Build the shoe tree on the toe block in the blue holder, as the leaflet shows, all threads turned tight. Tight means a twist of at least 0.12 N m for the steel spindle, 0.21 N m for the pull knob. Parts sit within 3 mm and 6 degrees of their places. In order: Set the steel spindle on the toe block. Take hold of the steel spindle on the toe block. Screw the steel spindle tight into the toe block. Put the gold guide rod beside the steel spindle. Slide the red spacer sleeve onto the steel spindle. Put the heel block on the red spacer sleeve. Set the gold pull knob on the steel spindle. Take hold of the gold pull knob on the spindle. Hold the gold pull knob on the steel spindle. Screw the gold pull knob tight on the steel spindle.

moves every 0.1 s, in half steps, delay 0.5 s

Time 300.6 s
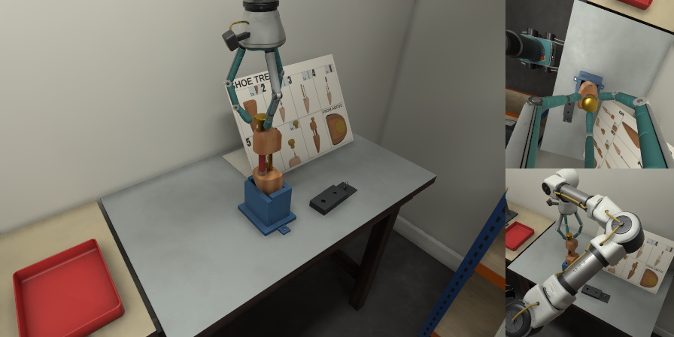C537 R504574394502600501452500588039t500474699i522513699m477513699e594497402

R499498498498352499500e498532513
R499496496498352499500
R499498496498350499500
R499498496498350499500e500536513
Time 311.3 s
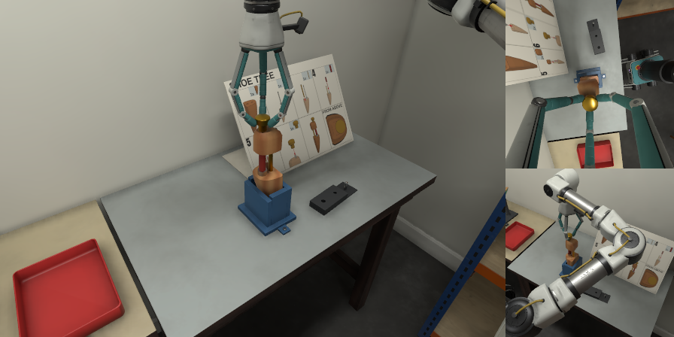C537 R504575394501600501484501401025t500481698i517511699m484509699e592515410

R499498496502638501500
R498498494502626501500t500521492i468485486m531485486e505474490
R498498494502612501500t500519494i470486488m529487488
R498496494502600501500t500519493i469486487m530487487
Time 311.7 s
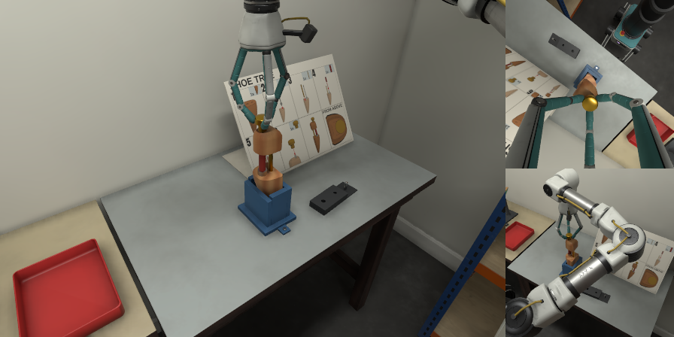C537 R504575394502600501420502440025t500481698i517511699m484509699e593510409

R498496494502596499500t500522492i466484485m533484485
R499498496502594499500t500525490i463482482m537482482e503480491
R499496496501592502500t500526490i461481481m538481481
R498496494502592501500
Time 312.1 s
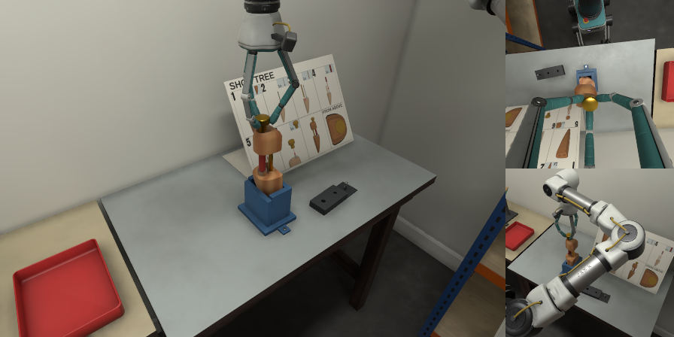C537 R504575394502600501400502508025t500481698i516511699m484509699e594506407

R498496494502592501500i461482482e501478489
R498496494502592499500
R497496497502590499500
R499498496500474500500t500524491i458485481m535476481
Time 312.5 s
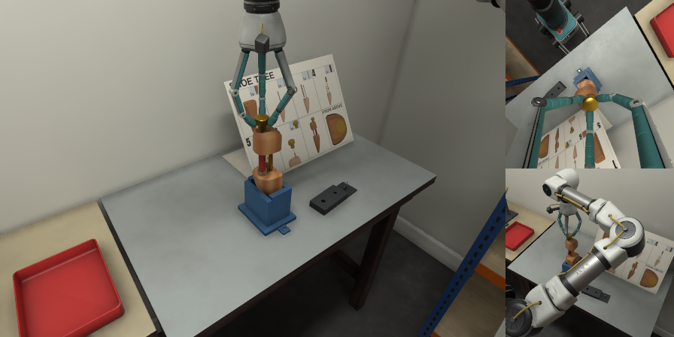C537 R504575394502600501418501557025t500482698i517511699m484510699e594502405

Ri457487481m534474481
Ri456488481
hold
Ri459483481m537478481
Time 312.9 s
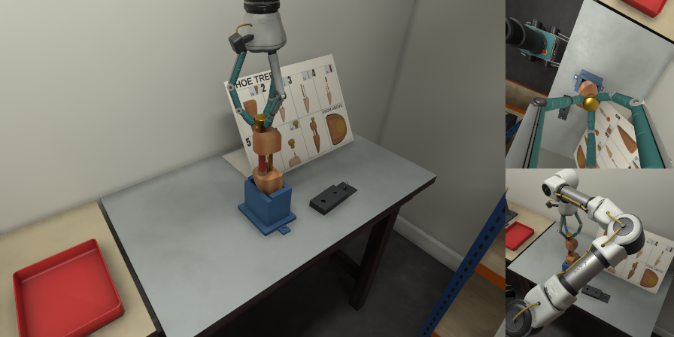C537 R504575394502600501455500589025t500483698i518509699m486513699e594498403

Rt500512496i479491492m520489492
R499498498500496500500t500499500i500499500m501500500
R499498498500496500500i501500500m500501500
R501498498500494500500t500499500i502500500m500501500e504498499
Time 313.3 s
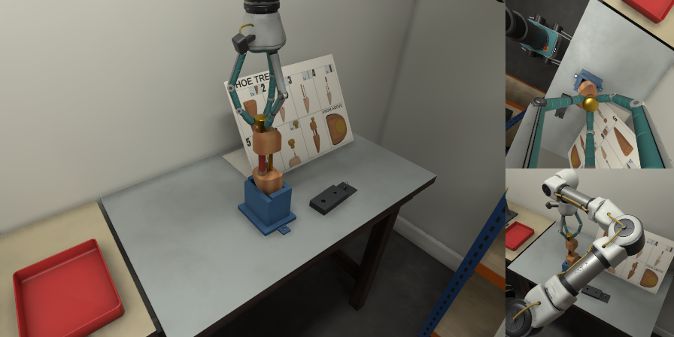C537 R504575394502600501442500581025t500483698i516512699m483510699e594500404

R501498498500494500500t500499500i502501500m499501500
R501498496500492500500t500498500i502501500m499501500
R499498496500472500500t500494501i505502500m496503500
R499498496499434498500t500494501i504501500m496502500
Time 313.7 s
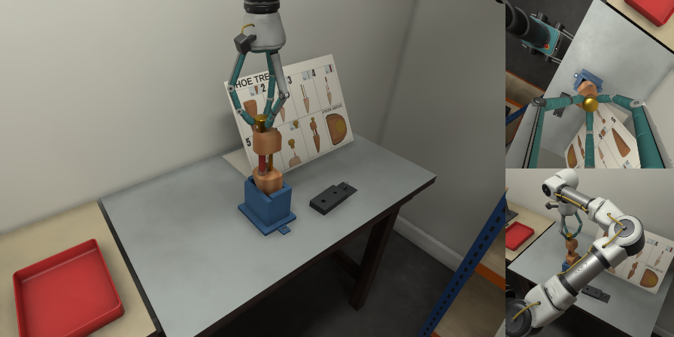C537 R504575394502600501439500579028t500481698i517513699m482510699e594500404

R499498498499400498500i503500500
R499498498498378499500t500498501e498532515
R499496498498392499500i501499500
R499496498498428501500
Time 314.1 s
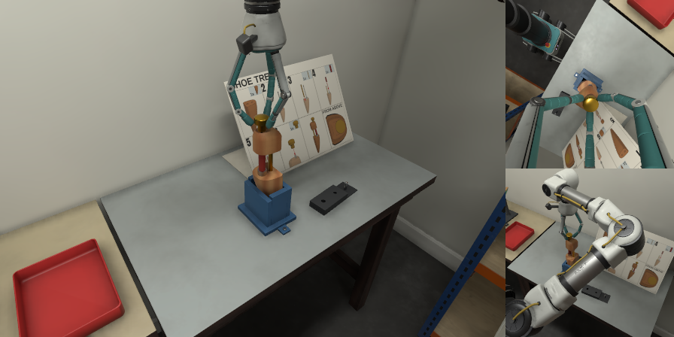C537 R504575394502600501436500577032t500479698i519514699m480512699e594500404

R499498498500464500500
hold
Rt500505500i495497500m504497500
Ri491495500m509495500
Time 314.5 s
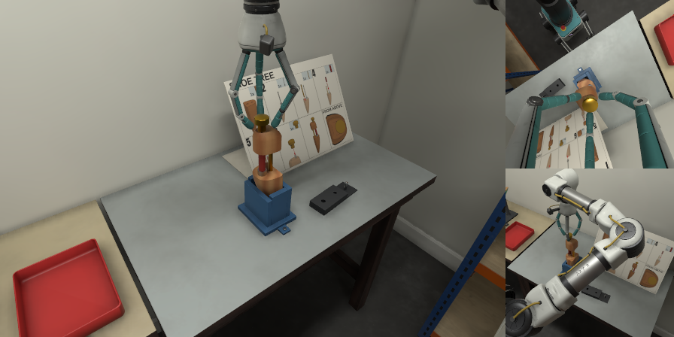C537 R504575394502600501407501535041t500473699i523514699m477513699e594503406

Rt500505500i496497500m504498500
Rt500505500i496497500m504498500
Rt500506499i492496498m507496498
Rt500516494i478488491m521488492
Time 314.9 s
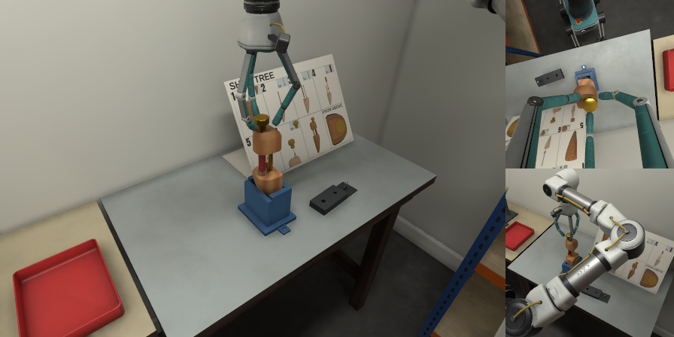C537 R504575394502600501401501513041t500473700i523514699m477513699e594505407

Rt500526489i465480483m534481484
Rt500527488i464479482m536480482
R501496496t500527489i464479482m536479482
Ri463479482m537478482
Rm537478481
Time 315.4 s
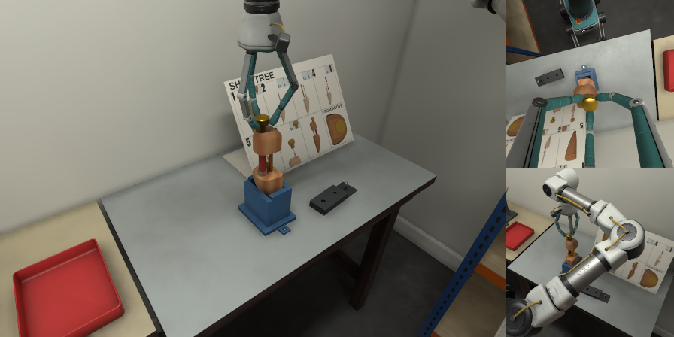C537 R504575394502600501401501513026t500481699i517510699m483510699e594505407

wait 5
R501494496
hold
Rt500526490i462480481
hold
R499496496
hold
hold
R499496496500510500500
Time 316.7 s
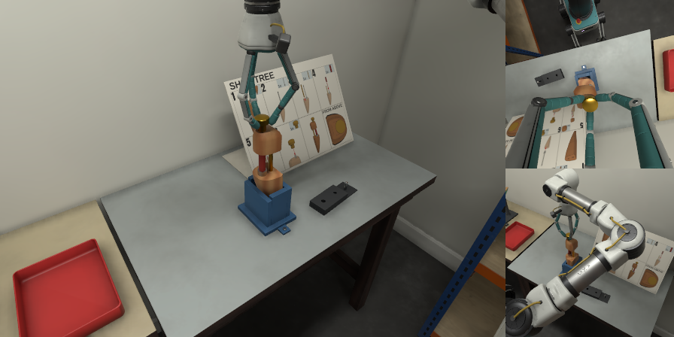C537 R504575394501600501401501513025t500482698i517509699m483510699e594505407

R499496496500522500500
R499496496500532500500
R499496496502536499500
R499496496502538499500i460482481m535476481
R498496494502538499500
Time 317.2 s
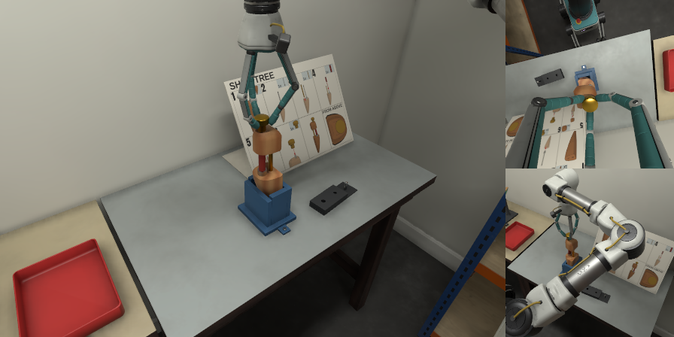C537 R504575394501600501401501513025t500482698i516510699m483510699e594505407

R498496494500538500500i459485481m533474482e501490496
R498496494500536500500
R498496494500530500500i458486481m531473482
R498496494500524500500
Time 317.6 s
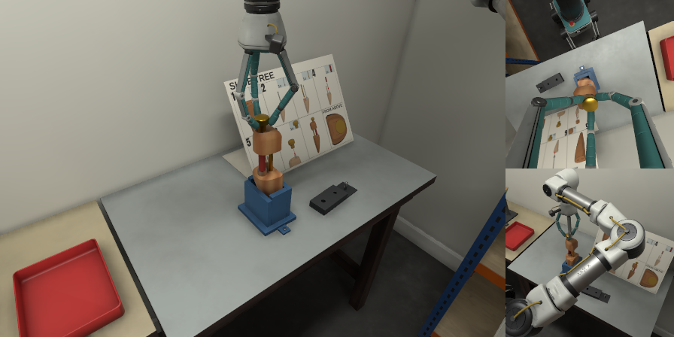C537 R504575394501600501404501529025t500482698i518507699m485512699e594505406

R498496494500518500500i457487481m530472482
R498496494500516500500
R498496494502514499500
R498496494502514499500t500526491i457488481m530471482
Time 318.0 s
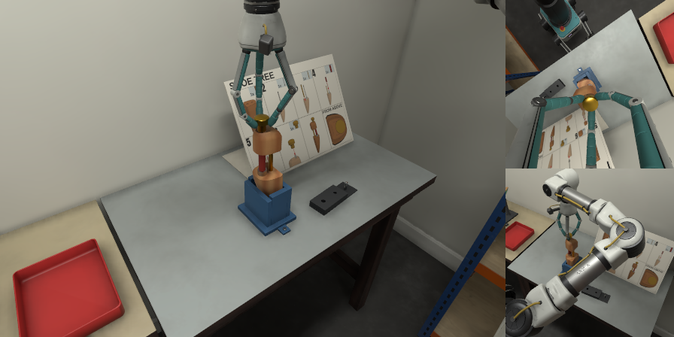C537 R504575394502600501412501547025t500482698i519507699m486512698e594503406

R498496494500514500500
R498496494500514500500i456489481m529470482
R498496494500514500500
R498496494500514500500
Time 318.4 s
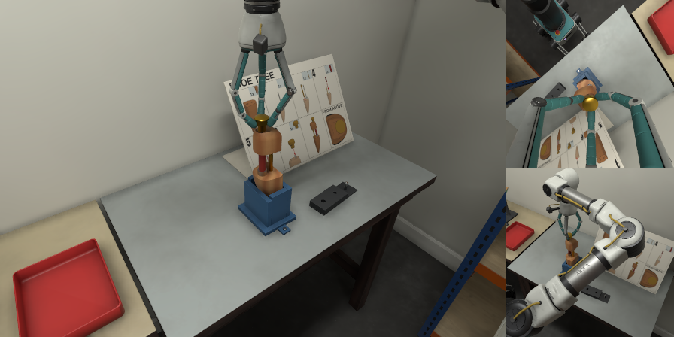C537 R504575394502600501417501555025t500482698i519507699m486512698e594502405

R498496494500514500500
R498496494500514500500i455490480m530470481
R498496494500514500500
R498496494500516500500
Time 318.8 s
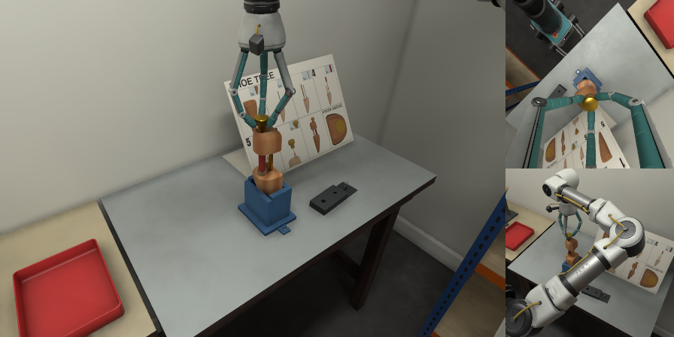C537 R504575394502600501421501561025t500482698i518507699m486512698e594502405

R498496494500516500500i455491480m530469482
R498496494502516499500
R498496494502514499500
R498496494502514499500
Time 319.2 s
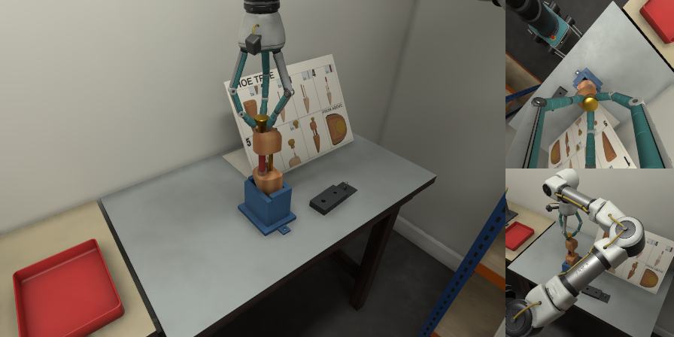C537 R504575394502600501425501566025t500482698i518508699m485511698e594502405

R499496496500514500500t501526491i454492480m529468482
R499496496500514500500
R499496496500516500500e503494497
R498496494500516500500
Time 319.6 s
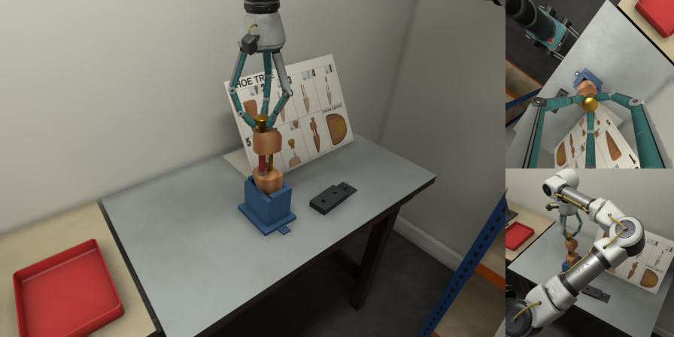C537 R504575394502600501430501571025t500482698i518508699m485511699e594501405

R499498496500498500500
Rt501526490i453493479m528467481
hold
hold
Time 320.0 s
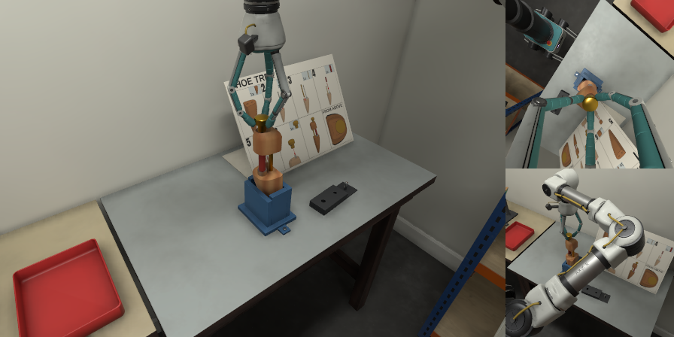C537 R504575394502600501434501575025t500482698i518508699m485511699e594501405

hold
R501498498500490500500t501520493i467488486m523475487
R501498498500478500500t500507498i487498497m508491497
R501498496500478500500t500499500i500501500m500501500
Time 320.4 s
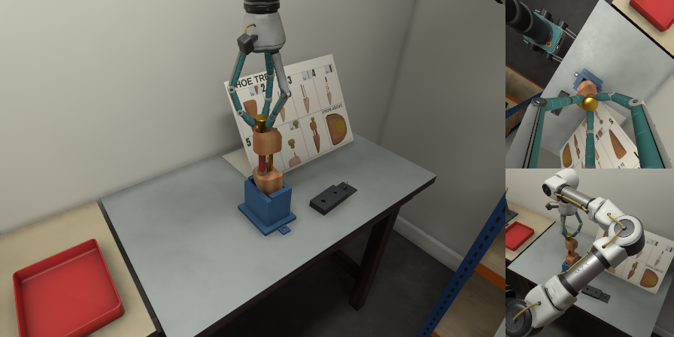C537 R504575394502600501434501575025t500481698i518508699m484510698e594500404

Rt500499500i501501500m499501500
R499498496t500499500i502501500m499501500
Rt500498500i502501500m499500500
Rt500494500i505503500m495502500
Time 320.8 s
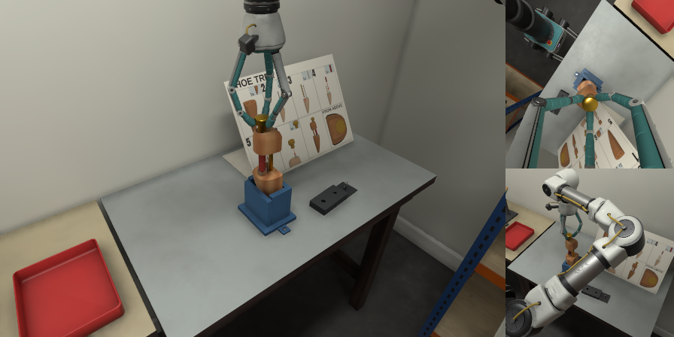C537 R504575394502600501431501573025t500481698i518508699m484509699e594500404

Rt500493500i505504500m493503500
Rt500495501m495503500
Ri501502500m498501500
hold
